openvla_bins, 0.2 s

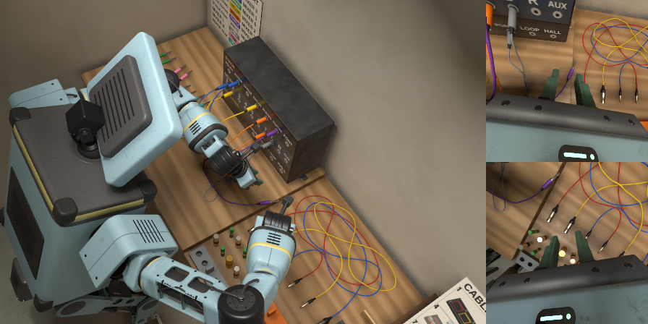R 92 207 1470, 3 19 98, 97 22 -7, 30. L 44 51 1581, 48 26 84, 41 78 -47, 29. Base. Camera 1519, 5 -54 -84

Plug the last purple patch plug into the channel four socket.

128 128 128 128 128 128 69 141 150 156 128 132 136 68 128 128 128
